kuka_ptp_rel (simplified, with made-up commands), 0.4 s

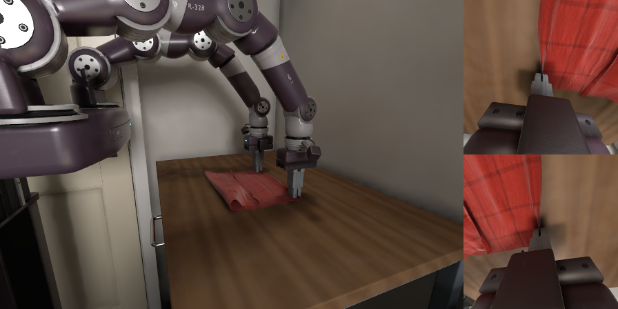R joints -13 68 5 65 0 41 -78, 564 -73 893, 0 0 -100, 100 2 0, 2. L joints -4 63 11 68 0 38 -85, 559 159 893, 0 0 -100, -100 -2 0, 2. Torso joints 802. Base. Camera 227 -560 1141, 30 92 -24, 95 -31 -1

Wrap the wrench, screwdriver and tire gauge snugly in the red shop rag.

R: PTP_REL {A1 -0.39, A2 -8.76, A3 0.98, A4 7.15, A5 -0.01, A6 1.03, A7 0.35}
R: GRIP(0.1)
L: PTP_REL {A1 -0.18, A2 -8.73, A3 1.20, A4 7.05, A5 -0.02, A6 0.32, A7 0.20}
L: GRIP(0.2)
